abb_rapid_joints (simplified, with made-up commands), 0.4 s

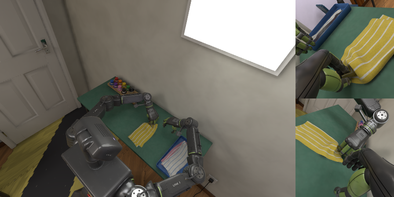R joints 76 26 -71 67 110 -69 -57, 555 -44 90, 0 14 -99, 0 99 14, 58, tips 14 10 125, 21 83 125, 4 83 126, -13 83 121, -28 85 110. L joints 78 26 -84 57 117 -77 -83, 546 116 20, 1 0 -100, 29 96 0, 2, tips 15 -38 125, 21 -54 126, 4 -56 126, -13 -48 122, -28 -54 109. Torso joints 331. Base. Camera -64 -327 1076, 54 43 -72, 66 -75 5
T_ROB_R: MoveAbsJ [75.9,25.9,-71.2,67.3,110.0,-68.8,-56.9], v10, fine, tool0;
T_ROB_R: g_MoveTo 57.8;
T_ROB_R: Set_thumb [14.5,10.4,124.5];
T_ROB_R: Set_index [21.1,83.1,125.3];
T_ROB_R: Set_middle [4.2,83.3,125.6];
T_ROB_R: Set_ring [-12.7,83.0,121.5];
T_ROB_R: Set_little [-27.5,85.2,109.6];
T_ROB_L: MoveAbsJ [77.8,26.5,-84.2,57.3,117.2,-76.9,-82.5], v10, fine, tool0;
T_ROB_L: g_MoveTo 2.1;
T_ROB_L: Set_thumb [15.3,-37.5,124.8];
T_ROB_L: Set_index [21.3,-53.5,126.0];
T_ROB_L: Set_middle [4.1,-55.7,125.6];
T_ROB_L: Set_ring [-12.8,-48.1,121.8];
T_ROB_L: Set_little [-27.8,-53.9,109.3];
Set_torso [330.9];
Set_base [0.0,0.0,0.0];

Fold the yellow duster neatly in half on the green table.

T_ROB_R: g_MoveTo 58.0;
T_ROB_R: Set_thumb [14.7,10.5,124.5];
T_ROB_R: Set_index [21.9,83.1,125.2];
T_ROB_R: Set_middle [4.2,83.5,125.7];
T_ROB_R: Set_ring [-11.9,82.5,121.8];
T_ROB_R: Set_little [-27.5,85.4,109.5];
T_ROB_L: MoveAbsJ [78.2,26.5,-84.0,57.3,117.2,-77.4,-82.3], v20, fine, tool0;
T_ROB_L: g_MoveTo 0.0;
T_ROB_L: Set_thumb [15.3,-40.4,124.4];
T_ROB_L: Set_index [21.2,-48.1,124.7];
T_ROB_L: Set_middle [3.9,-47.0,125.2];
T_ROB_L: Set_ring [-12.7,-47.5,121.5];
T_ROB_L: Set_little [-27.7,-49.5,109.4];
Set_base [0.0,0.1,0.0];
